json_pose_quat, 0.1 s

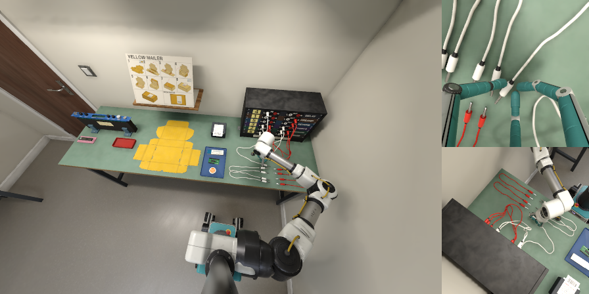R 580 -229 854, 0 -17 -99, 99 -10 2, 14, tips 0 -22 200, 8 4 200, -7 5 199. Base. Camera 77 3 1859, 50 8 -86, 16 -99 0
{"arm": {"position": [0.580, -0.229, 0.854], "rotation": [0.064, 0.739, 0.668, -0.058], "gripper": 0.014, "thumb": [0.000, -0.022, 0.200], "index": [0.008, 0.004, 0.200], "middle": [-0.007, 0.005, 0.199]}, "base": [0.000, 0.000, 0.000]}

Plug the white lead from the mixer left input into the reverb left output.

{"arm": {"position": [0.581, -0.227, 0.836], "rotation": [0.061, 0.765, 0.638, -0.060], "index": [0.007, 0.004, 0.200], "middle": [-0.008, 0.004, 0.199]}}
